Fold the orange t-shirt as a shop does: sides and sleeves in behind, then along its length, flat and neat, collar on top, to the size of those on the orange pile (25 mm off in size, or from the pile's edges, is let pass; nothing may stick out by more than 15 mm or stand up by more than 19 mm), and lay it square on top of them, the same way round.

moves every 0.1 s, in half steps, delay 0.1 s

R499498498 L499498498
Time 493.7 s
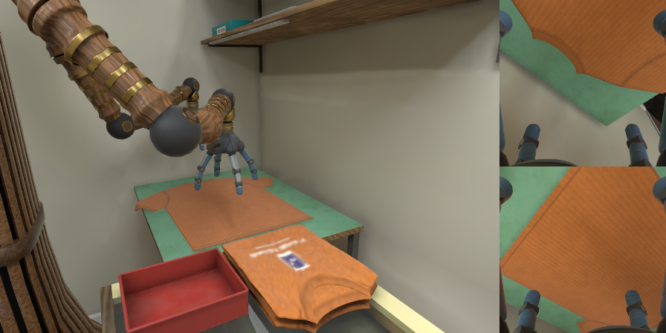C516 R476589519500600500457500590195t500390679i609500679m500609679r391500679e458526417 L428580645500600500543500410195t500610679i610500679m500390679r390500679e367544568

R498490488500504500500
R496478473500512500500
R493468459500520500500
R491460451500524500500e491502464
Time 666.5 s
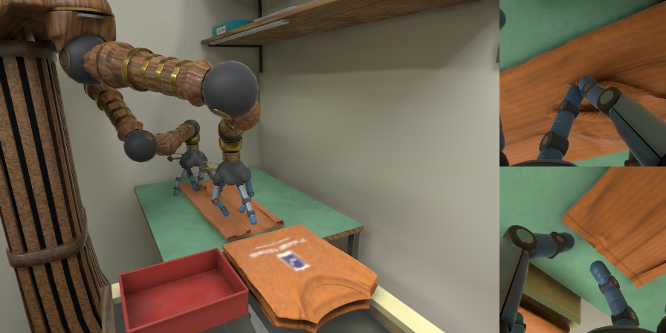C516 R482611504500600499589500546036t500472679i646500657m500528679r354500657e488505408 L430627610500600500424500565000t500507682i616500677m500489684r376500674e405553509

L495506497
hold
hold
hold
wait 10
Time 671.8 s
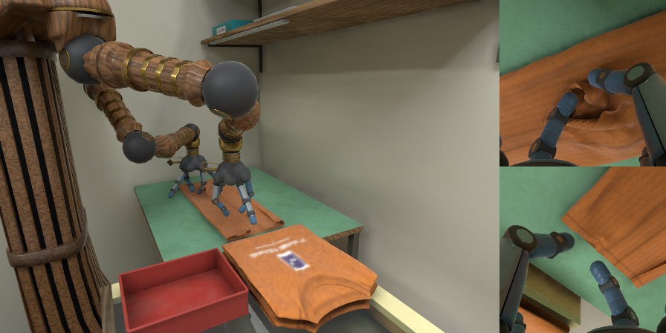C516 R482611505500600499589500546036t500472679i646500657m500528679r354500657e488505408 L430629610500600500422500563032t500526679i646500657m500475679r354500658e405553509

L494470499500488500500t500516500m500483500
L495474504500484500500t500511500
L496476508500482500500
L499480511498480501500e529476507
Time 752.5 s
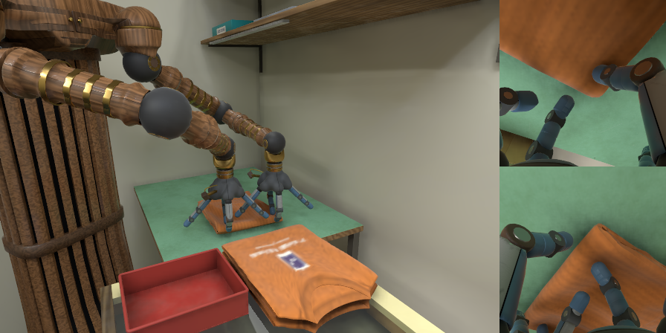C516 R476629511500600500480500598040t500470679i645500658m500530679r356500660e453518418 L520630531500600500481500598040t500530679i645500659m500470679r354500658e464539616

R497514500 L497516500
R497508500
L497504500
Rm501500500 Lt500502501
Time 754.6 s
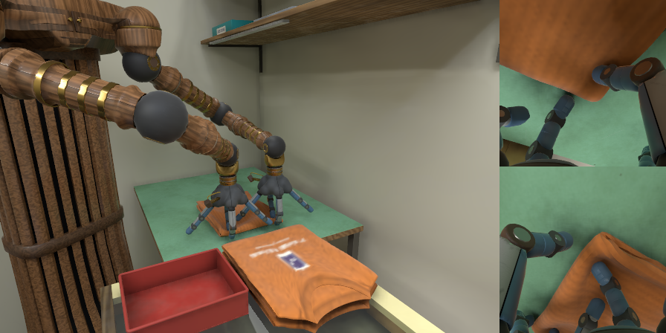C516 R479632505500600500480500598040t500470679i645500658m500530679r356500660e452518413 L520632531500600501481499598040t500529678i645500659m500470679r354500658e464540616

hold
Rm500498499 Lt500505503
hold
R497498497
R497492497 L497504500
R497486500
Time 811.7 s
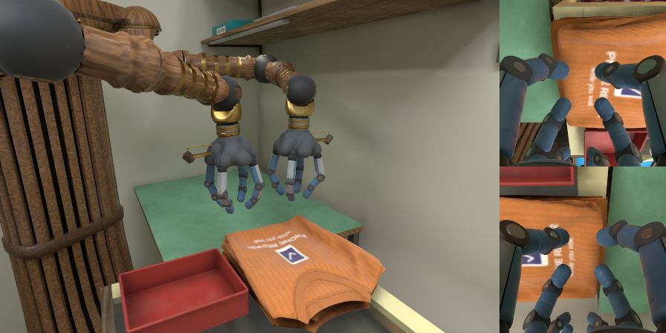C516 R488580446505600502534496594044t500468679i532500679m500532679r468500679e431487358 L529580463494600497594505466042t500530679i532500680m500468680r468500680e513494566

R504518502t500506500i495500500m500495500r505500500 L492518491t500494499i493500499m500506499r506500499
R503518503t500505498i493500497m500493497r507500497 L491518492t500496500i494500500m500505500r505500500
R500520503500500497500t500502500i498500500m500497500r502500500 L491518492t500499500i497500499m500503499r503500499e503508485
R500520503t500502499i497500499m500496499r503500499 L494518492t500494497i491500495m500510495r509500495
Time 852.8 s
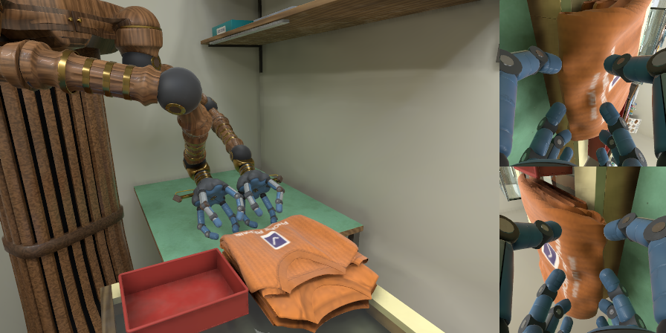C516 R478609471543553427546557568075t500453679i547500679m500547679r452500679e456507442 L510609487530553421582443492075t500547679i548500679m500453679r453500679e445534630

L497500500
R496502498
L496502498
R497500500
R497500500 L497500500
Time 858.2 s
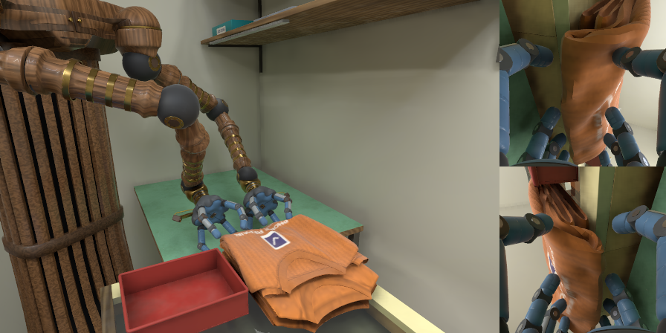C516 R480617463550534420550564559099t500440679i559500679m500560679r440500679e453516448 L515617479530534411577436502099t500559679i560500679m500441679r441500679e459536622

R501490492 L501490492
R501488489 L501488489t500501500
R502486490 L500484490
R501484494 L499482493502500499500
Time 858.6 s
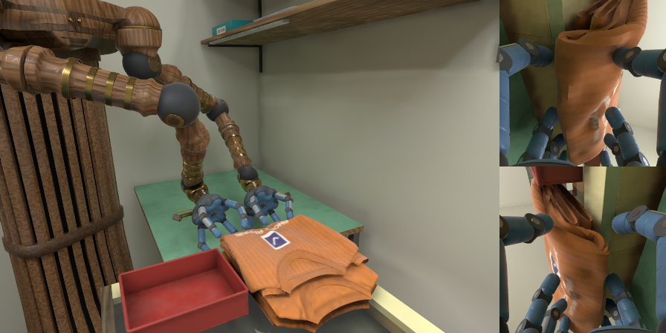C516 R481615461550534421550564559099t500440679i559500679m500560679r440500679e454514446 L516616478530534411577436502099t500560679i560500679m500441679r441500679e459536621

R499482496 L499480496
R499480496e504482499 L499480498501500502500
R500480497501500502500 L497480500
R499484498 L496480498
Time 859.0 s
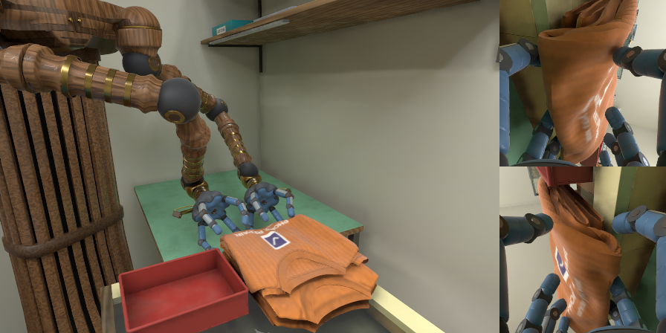C516 R481611460550535421549564559099t500440679i559500679m500560679r440500679e455510445 L516611477530535411578437501100t500560679i560500679m500441679r441500679e458535622

R499486498 L497484497502500499500t500499500
R497490500 L497490497
hold
R497498500502500499500
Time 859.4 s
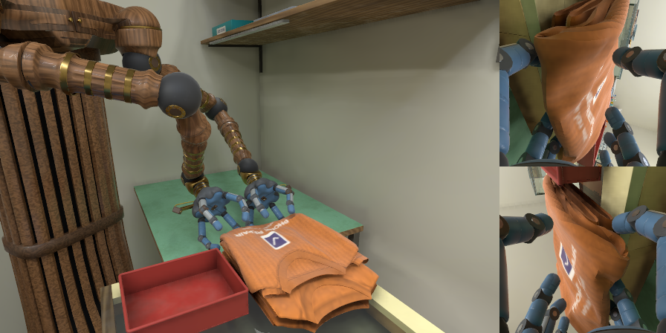C516 R481609460550535421549564559099t500440679i559500679m500560679r440500679e455509444 L516610477530536412577437501099t500560679i560500679m500441679r441500679e457535623

hold
Rt500503500i497500500m500497500r503500500 Lt500497500i497500500m500503500r503500500
R497496500t500509500i492500500m500491500r508500500 L497494500t500492500i491500500m500508500r508500500
R499492498500502500500t500512500i488500500m500488500r512500500 L496490498501498502500t500488500i488500500m500512500r512500500
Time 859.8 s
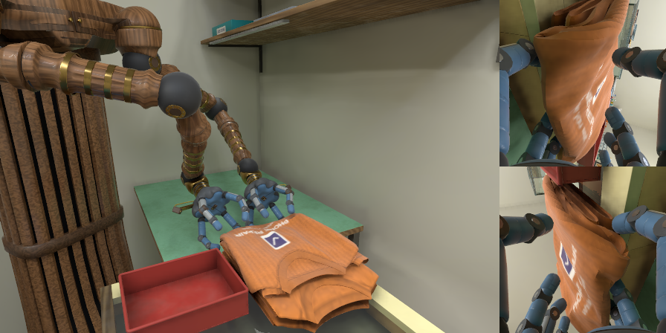C516 R481609460550536421549563560093t500444679i557500679m500557679r443500679e455509444 L516609477530535411577437501093t500556679i557500679m500444679r443500679e457535623

R499490498501502502500t500512500i488500500m500488500r512500500 L496490498503498500500t500488500i488500500m500512500r512500500
R499490498t500512500i488500500m500487500r512500500 L496490498t500488500i488500500m500512500r512500500
R499490498501500502500t500507500i489500500m500488500r512500500 L496488498503500500500t500490500i488500500m500512500r511500500
R500490497501502502500t500505498i494500498m500493497r506500498 L496486495t500496499i493500498m500506498r506500498
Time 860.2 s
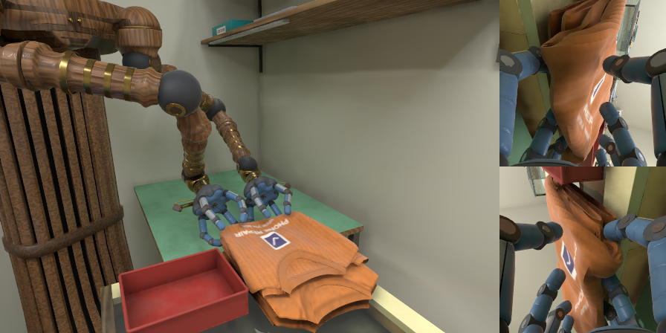C516 R482607460549537421549563560066t500458679i544500679m500544679r456500679e456507443 L516608477531537412578437501066t500542679i544500679m500456679r456500679e455536624

R502488499503502500500t500502500i498500500m500497499r501500500 L496486495503498500500t500499500i498500500m500502500r502500500
R502488499503502500500t500501500i498500500m500497500r502500500 L495488497t500499499i498500499m500502499r502500499
R499488498t500506498i490500497m500490497r510500497 L493488495t500493498i490500497m500511497r510500497
R499488498501500502500t500501500i499500500m500500501r501500500 L495486494503498500500t500487495i481500493m500519493r518500493
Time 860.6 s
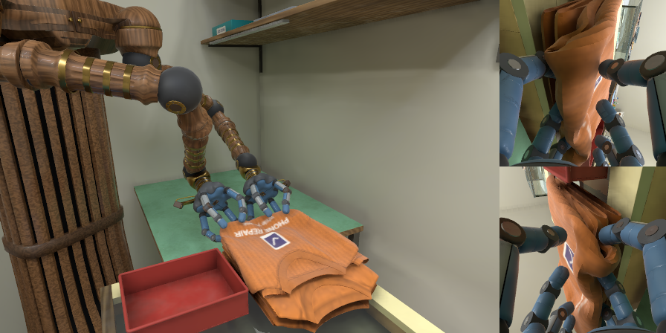C516 R482605460548539421549563560058t500461679i539500679m500538678r461500678e456505441 L516605476531539413578437500058t500539678i539500678m500461678r461500678e452538624

R500490497503500503500t500502499i497500499m500497499r502500499 L495488494t500486495i480500492m500520492r520500492e487514497
R502490496504502502500t500506498i492500497m500491497r508500497 L496488495503500500500r513500495e490512498
R502490496t500500501i500500501m500499500r500500501 L495490494503500500500t500498500i497500500m500502500r503500500e493510498
R502490496501502502500t500503499i495500498m500494498r505500498 L495490494503498500500t500502502i504500503m500496503r496500503e495510497
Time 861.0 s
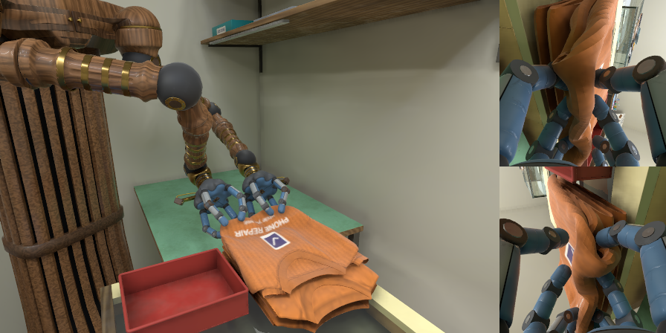C516 R483603460547541422549562561044t500467676i531500676m500531676r469500676e457503439 L515603475532541414578438499024t500524673i519500671m500480671r480500671e449542624

R500492497t500496502i506500503m500507503r494500503 L496492493t500504503i507500504m500494504r493500504e496510495
R500494497 L495492494t500504503i506500504m500494504r493500504e499506496
L495494497501500502500t500503502i505500503m500495503r494500503e503502497
R499496498 Li504500502m500496502r496500502e504498499
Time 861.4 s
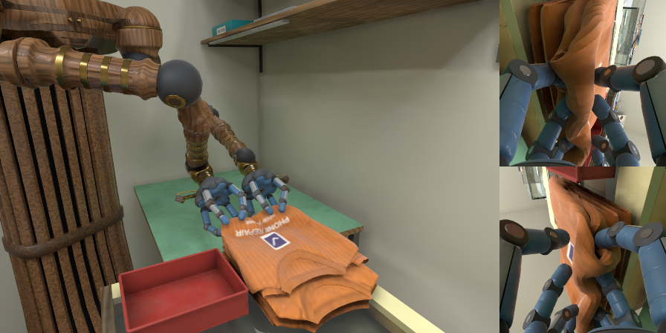C516 R484602459546542421549562561052t500464678i536500679m500536679r464500678e457502438 L515602474532542415579438499035t500529677i526500676m500474676r473500676e447544623

Lt500502501e507496499
Lt500508502i510500502m500491502r491500502
Li509500502r492500502
hold
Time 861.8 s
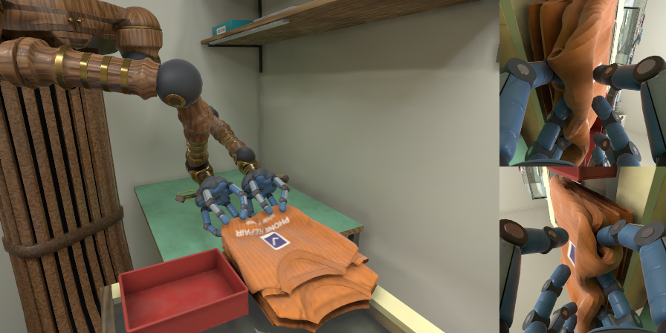C516 R484602459546541421549562561054t500463679i537500679m500537679r463500679e457502438 L515602474532542415579439499047t500534678i533500678m500468678r467500678e447544623

hold
hold
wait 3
R497498500503500500500t500505500i495500500m500495500r505500500 Lt500495500i496500500m500504500r505500500
L497498497502500499500
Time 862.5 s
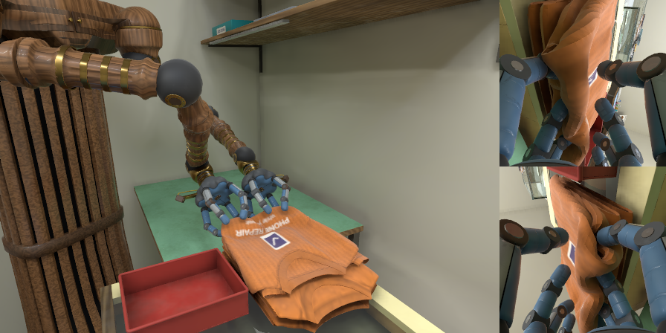C516 R484602459546542422549562562052t500464679i536500679m500536679r464500679e457502437 L515602474532542415579439499053t500536679i536500679m500464679r464500679e447544623

Rt500505500i494500500m500494500r505500500 Lt500495500i495500500m500504500r505500500
Rt500505500i494500500m500494500r505500500 Lt500495500i495500500m500505500r505500500e509494498
Rt500504500i494500500m500494500r505500500 L496496498501500502500t500495500i495500500r505500500
R499498498501500502500t500505500i494500500m500494500r505500500 Lt500495500i495500500m500505500r505500500
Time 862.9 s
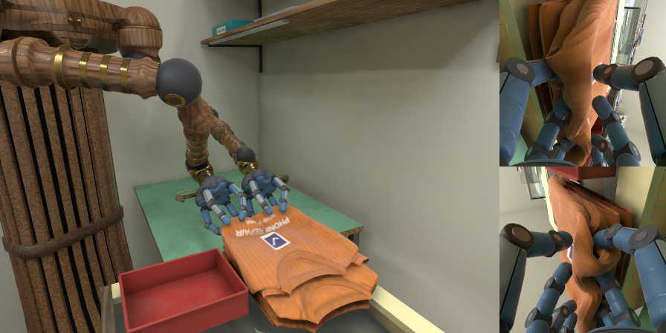C516 R484602459546543422549562562039t500471679i529500679m500529679r470500679e457502437 L515602474532543416579439499040t500529679i531500679m500470679r470500679e447544623

Rt500505500i494500499m500494499r505500500 L497498497t500495500i495500500m500505500r505500500
R497498497503500500500t500505500i494500499m500494499r506500500 L497498497502500499500t500495500i495500500m500505500r505500500
R497498497t500505500i494500499m500494499r506500499 L496498495503500500500t500495500i495500500m500505500r505500500
Rt500505500i495500500m500495500r506500500 Lt500495500i495500500m500505500r506500500
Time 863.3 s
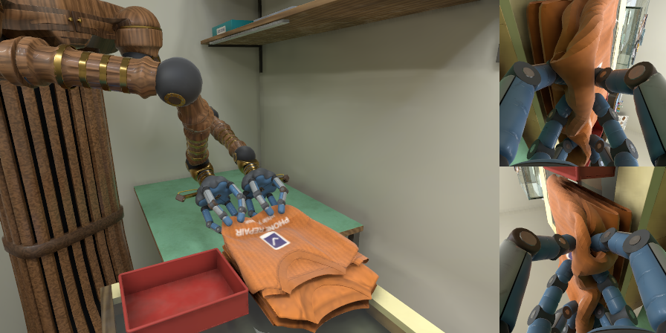C516 R484602459545544423548561563025t500478679i522500679m500523679r477500679e457501436 L515602473532544416579439498027t500522679i525500679m500476679r477500679e447545623

Rt500505500i495500500m500495500r506500500 L496496498t500494500i494500500m500505500r506500500
R497498500501500502500t500505500i495500500m500494500r506500500 L496496498t500494500i494500500m500506500r506500500
R499498498t500505500i494500500m500493499r507500499 L496498498503500500500t500494499i494500499m500506499r506500499
R499498498503500500500t500506500i493500500m500492499r508500499e501492502 L497498497t500493499i493500499m500507499r507500499
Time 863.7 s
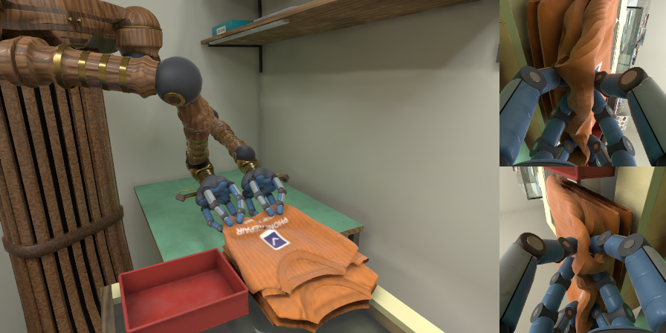C516 R484601459545545423548561563019t500482680i519500680m500521681r481500680e457501435 L515601473532545416579439497018t500517680i520500680m500480680r482500680e447545622

Rt500506499i492500498m500491498r508500498 Lt500493499i493500499m500507499r507500499
R497498500t500507499i491500498m500495498r509501498 L496496498501500502500t500495499i492501499m500507499r507500499
Rt500503499i495500498r510501498 L496496498t500499498i497502498m500509498r508499498
R499498498501500502500t500503498i494500497m501492496r506501497 Lt500499498m500504498r509499498
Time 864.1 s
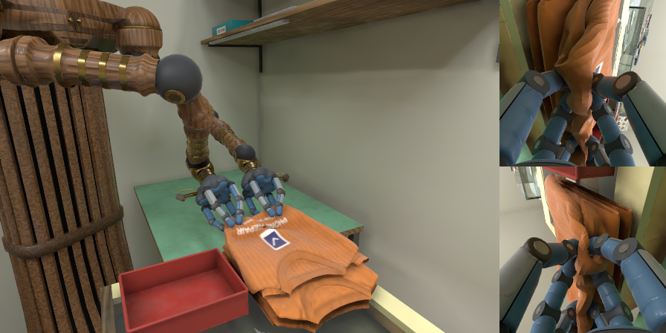C516 R484601459545546423548560564015t500486681i517501682m499520682r485499682e457500436 L515601473531546417580440497014t500516681i519498681m501482681r485501681e447546622

Rt500509495i485499492m501482492r514501492 Lt500495498i493502497m499506497r506499497
Rt500515492i477499487m500474487r521501487 L496498498t500489495i484501493m499514492r513499492
R496498498502500499500t500518489i472499482m500470482r526501483 Lt500484492i476501488m498523487r520499487
Ri472499483 Lt500481489i472502483m498527483r525499483
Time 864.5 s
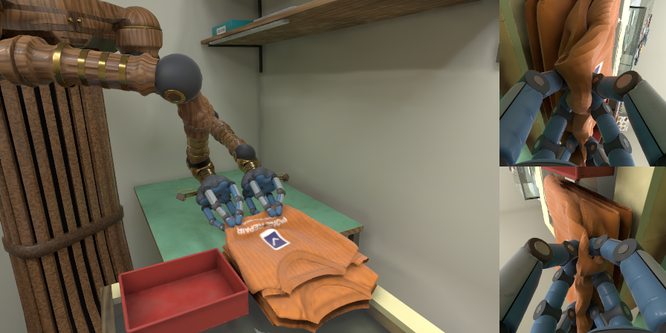C516 R484601459545547424547560565011t500487679i516501681m499518681r488497680e457499435 L514601473531546417580440497011t500514680i518498681m502483680r487502680e447546622

Rt500517490
R497498500
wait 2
R497492497 L499492496503500500500
R499482493501502502500 L499484493
R501476489504502502500 L501476489504500502500
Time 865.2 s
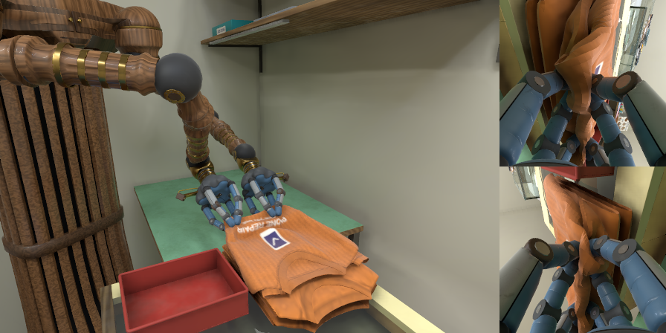C516 R484600458545547424547560565010t500488679i515501680m499517681r489497679e458498433 L515600472531547417580440496010t500513679i517498680m502484680r488502680e447546622

R503474487504500502500 L501474489
R503474487504500502500 L503472487504500502500
R501472489504500502500 L503470487504500502500
R501470486504500502500 L504470486504500502500
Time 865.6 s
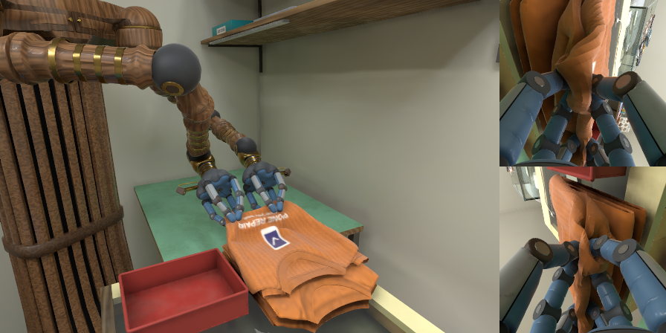C516 R486595456544550425546558567010t500488679i515501681m499517681r489497679e458493428 L516595470530550419581442494010t500513679i517498680m502484680r488502679e451546620

R503470485504500502500e500470482 L504470486506498501500
R504470483504502502500 L503468485506500501500
R504468483504502502500r523503485 L503466485504500502500
R504466483504500502500 L506466482504500502500e529494484
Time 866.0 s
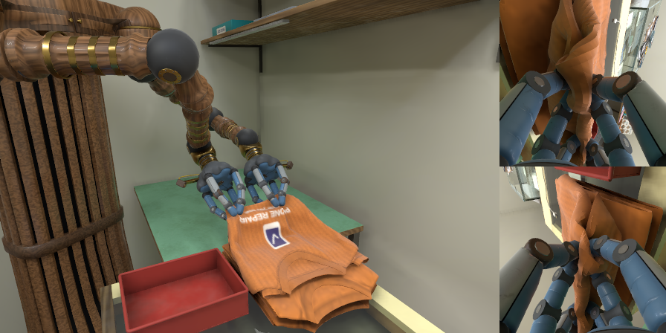C516 R487589453543553427546557568010t500488679i515501681m499517681r489497679e458486422 L517589467529554421582443492010t500513679i517498680m502484680r488502679e456545618

R505468481504500502500 L506466482504500502500
R505466481504500502500 L505466481504500502500
R506466479504500502500 L506466479
R506466479 L508466478503500500500
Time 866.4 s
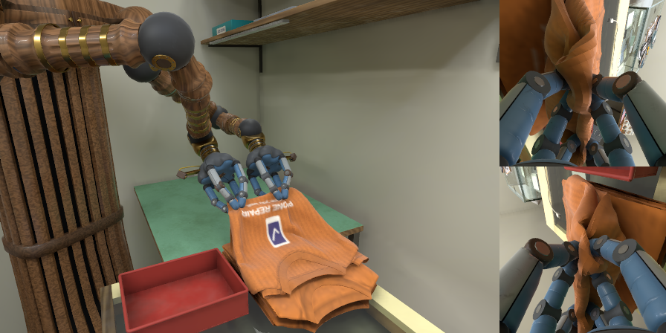C516 R489582449542556429544555570010t500488679i515501681m499517681r489497679e457479415 L519582463528556422583445490010t500513679i517498680m502484680r488502679e462543615

R508466478503502500500e494470477 L508466478503498500500
R508466478e492466475 L507466476503498500500
R508464475503500500500e490468469 L507466476503500500500
R508466475504500502500e489470468 L508464475504500502500
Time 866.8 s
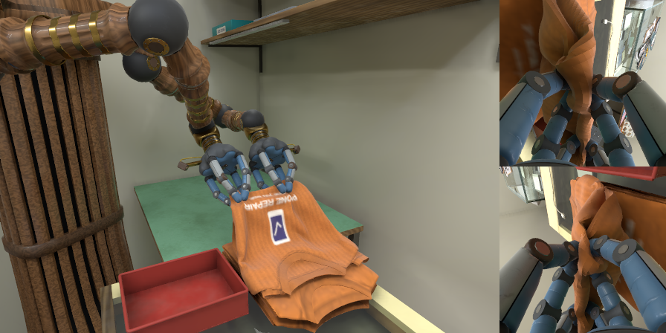C516 R491575444542558430544554571010t500488679i515501681m499517681r489497679e455472409 L521575459528558424583446490010t500513679i517498680m502484680r488502679e470541610

R510466474e489466470 L510464474
R508466475501500502500 L510466474503500500500
R507464474504500502500 L510466474503500500500
R508466472 L510464474503500500500
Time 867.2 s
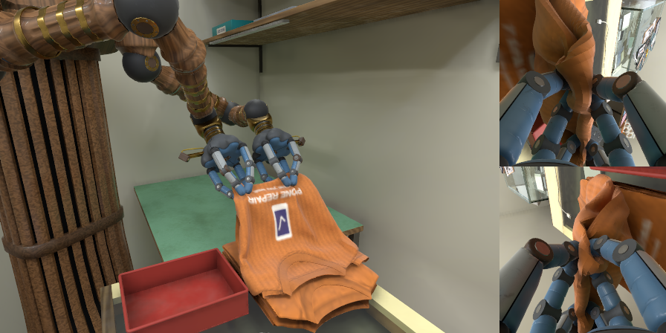C516 R494568439541560432543553573010t500488679i515501681m499517681r489497679e452465402 L524568453527561426584447488010t500513679i517498680m502484680r488502679e479537605

R510466471503500500500 L508464472503500500500t500483490
R510466474504500502500 L508464472503500500500
R508464472 L508464472503500500500
R508464472503502500500e482470476 L510464474503500500500r524498485
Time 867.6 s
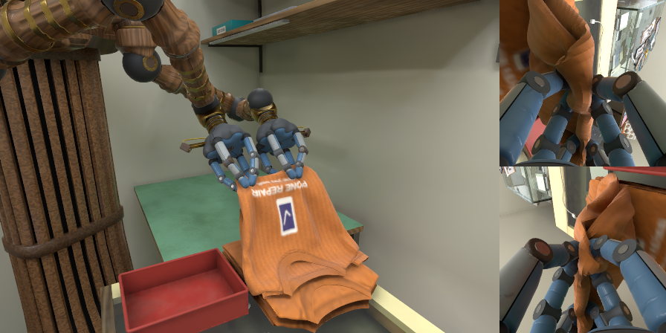C516 R496561433540563434543551574010t500488679i515501681m499517681r489497679e448459394 L526561447527563427584448486010t500513679i517498680m502484680r488502679e487531599

R510464474 L510464474501500502500
R510466474501500502500 L510464474503500500500
R507466474 L508466475503500500500
R507464474503500500500 L510466474
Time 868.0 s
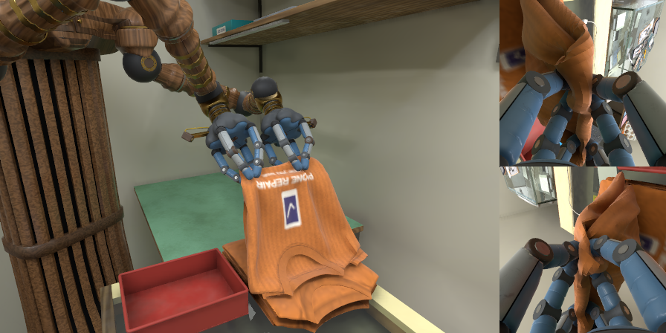C516 R499554428539564434542551575010t500488679i515501681m499517681r489497679e444452389 L529553442526565428585449485010t500513679i517498680m502484680r488502679e494525593

R508466475 L508466475501498502500
R510466474503500500500e481474480 L508464475
R508468475 L508466475502500499500
R507468474e483492473 L508468475502500499500
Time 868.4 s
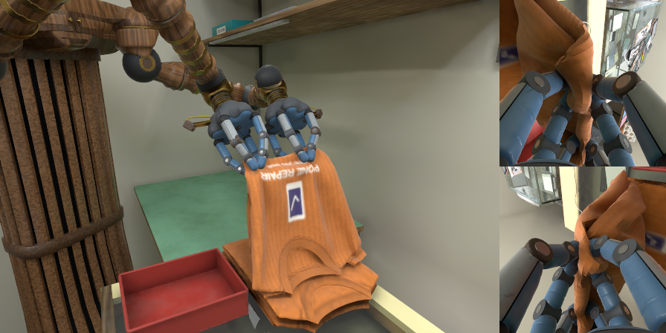C516 R502546422539566436542549576010t500488679i515501681m499517681r489497679e439446384 L532546436526566429586450485010t500513679i517498680m502484680r488502679e500520587

R507470476501500502500e485512463 L508470475503500500500
R508470475e485512463 L508468475
R507470474 L507468476
R507470476502500499500 L508470478500500500500
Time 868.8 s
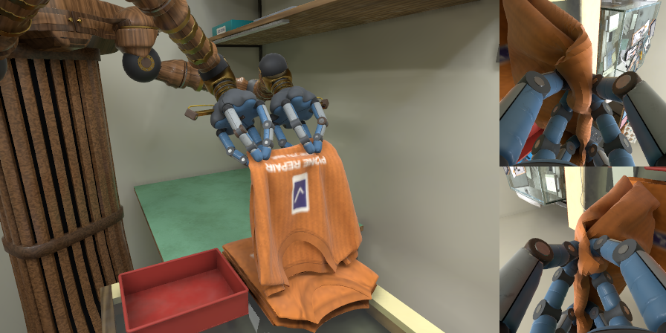C516 R504540417538567436541549577010t500488679i515501681m499517681r489497679e436447377 L534540431525567430586451484010t500513679i517497680m502484680r488502679e505514581

R506470479 L506472479501500502500
R505472478 L505472478
R505474478501500502500e486500480 L508472478502500499500
R506476479e490520472 L506474479502500499500
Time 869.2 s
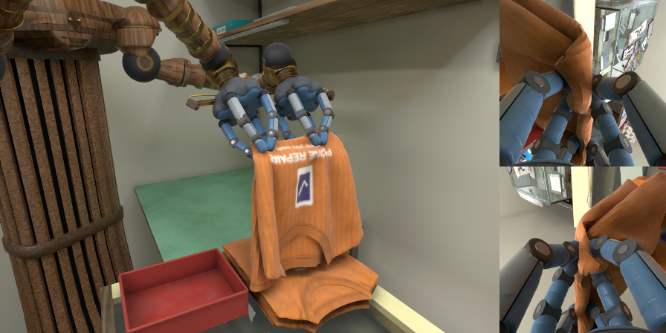C516 R506534412538567437541548577010t500488679i515501681m499517681r489497679e432444373 L536535427525568431586452484010t500513679i517497680m502484680r488502679e508509576

R506478479e491524471 L506476479
R506478479502500499500e490508482 L505478481
R505478481 L503478482501500502500
R503478485500500500500 L504478483
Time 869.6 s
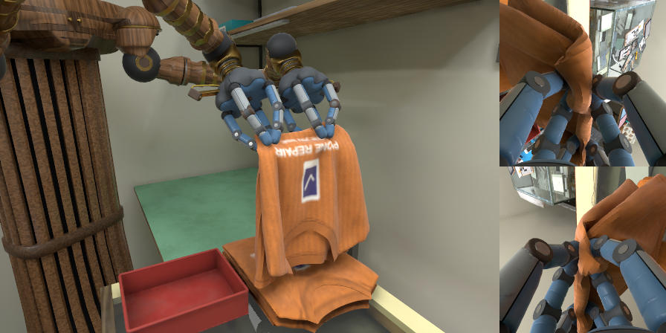C516 R508530408538569438541548578010t500488679i515501681m499517681r489497679e429445368 L538530422524568431586452483010t500513679i517497680m502484680r488502679e510505571

R503480485 L504480483
R503486487 L501486489
L499492496
hold
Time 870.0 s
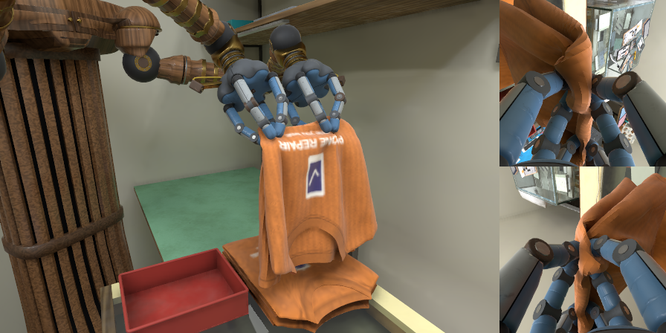C516 R510527405538569438541548578010t500488679i515501681m499517681r489497679e428444367 L540527419524569432586453483010t500513679i517497680m502484680r488502679e512503568

hold
R494498499 L497496500502500499500
hold
R493498498 L496498498
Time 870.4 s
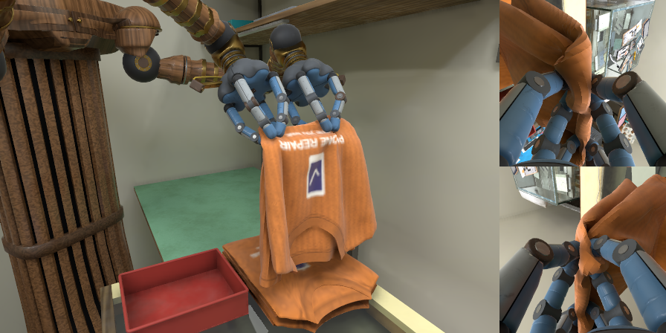C516 R510527405538569438541548578010t500488679i515501681m499517681r489497679e428444367 L540527420524569432586453482010t500513679i517497680m502484680r488502679e512502568

hold
hold
hold
hold
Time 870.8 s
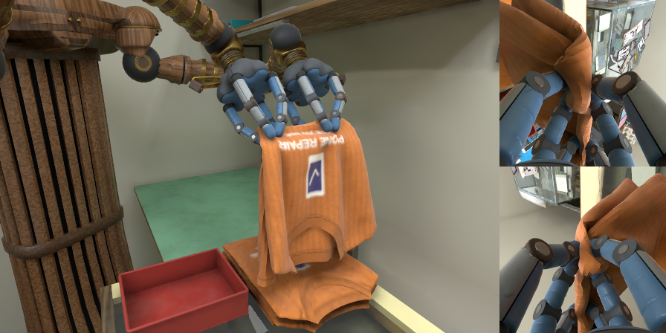C516 R509527405538569438541548578010t500488679i515501681m499517681r489497679e428444367 L540527419524569432586453482010t500513679i517497680m502484680r488502679e512503568

hold
hold
hold
hold
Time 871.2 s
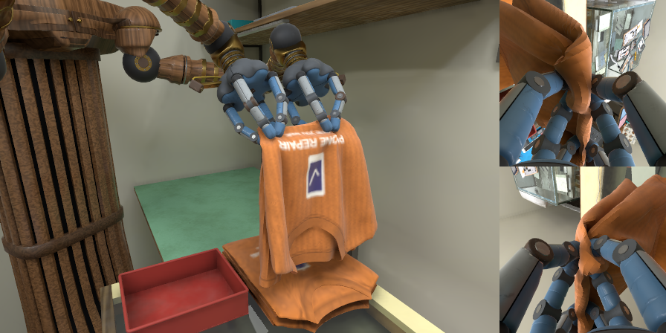C516 R509527405538569438541548578010t500488679i515501681m499517681r489497679e428444367 L540527419524569432586453482010t500513679i517497680m502484680r488502679e512503568

hold
hold
hold
hold
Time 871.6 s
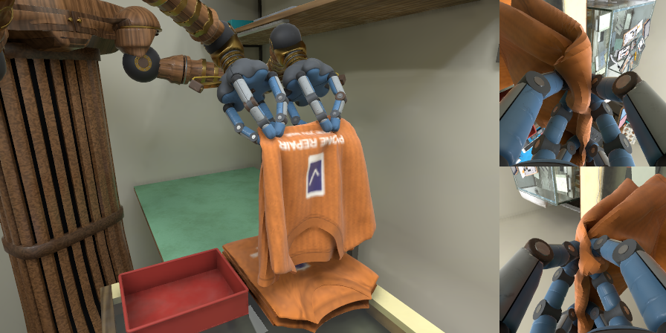C516 R509527405538569438541548578010t500488679i515501681m499517681r489497679e428444367 L540527419524569432586453482010t500513679i517497680m502484680r488502679e512503568

hold
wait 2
R501498492 L501498492
R504498483 L506498485
R508498478 L508498478
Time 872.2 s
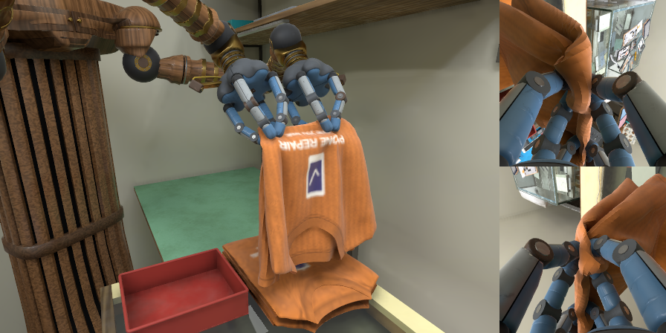C516 R510527404538569438541548578010t500488679i515501681m499517681r489497679e427444366 L540527418524569432586453482010t500513679i517497680m502484680r488502679e512502566

R509498477503500500500 L509498477
R509498477 L509496477
R508498475e497522484 L509496477
R510498474e499538477 L511498475
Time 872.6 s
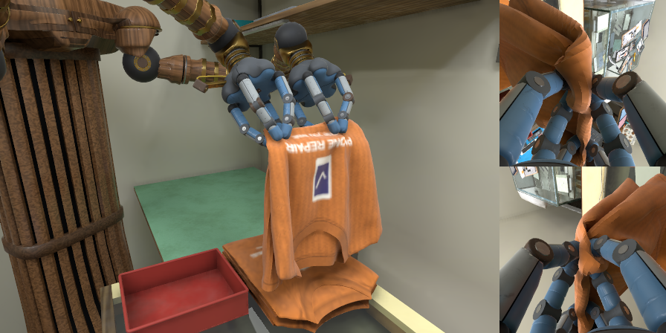C516 R513527399537570439541547578010t500488679i515501681m499517681r489497679e425446363 L543527413524569432586453482010t500513679i517497680m502484680r488502679e514502561

R511498473499500498500e499534480 L512498474
R511498470e495514488 L513498471
R511498470 L513498471
R513498471 L513496471
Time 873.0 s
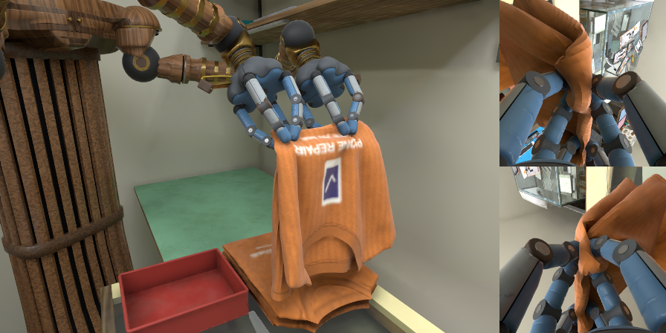C516 R516527393538569438541547578010t500488679i515501681m499517681r489497679e424450360 L547527407524569432586453482010t500513679i517497680m502484680r488502679e515501555

R511498470 L513496471
R513498469 L513498469
R513498466 L515498467
R513498466 L515498465
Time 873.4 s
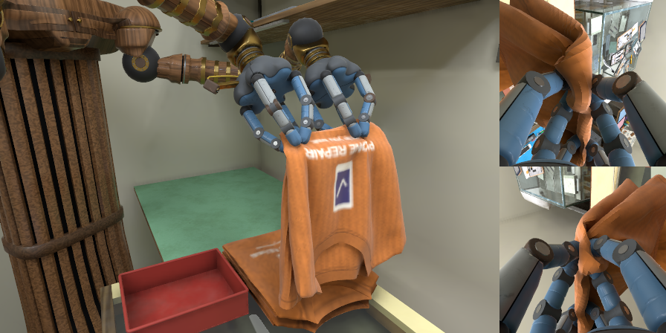C516 R520527387538569438541547578010t500488679i515501681m499517681r489497679e423451358 L550527401524569432586453482010t500513679i517497680m502484680r488502679e516500548

R514500463 L515500465
R515502462e496508493 L515502462
R515504462e496508493 L516502463
R515504465e499514493 L513504466
